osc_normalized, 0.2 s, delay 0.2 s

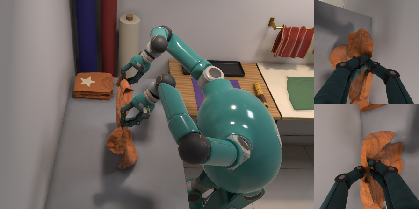R 487 -155 349, 59 2 -81, -81 -2 -59, 0, tips 0 -3 145, 12 5 147, -12 4 147. L 480 109 352, 59 1 -80, 80 1 59, 0, tips 0 6 146, 12 -5 147, -12 -4 147. Base. Camera 484 1099 1290, -9 -76 -65, -100 5 9

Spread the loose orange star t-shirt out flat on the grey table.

[-0.024, 0.013, 0.167, -0.001, -0.047, 0.002, 1.00, 0.000, 0.000, 0.000, 0.000, 0.000, 0.000, 0.000, 0.000, 0.000, -0.026, 0.016, 0.168, 0.002, -0.061, -0.002, 0.99, 0.000, 0.000, 0.000, 0.000, 0.000, 0.000, 0.000, 0.000, 0.000, 0.000, 0.000, 0.000]
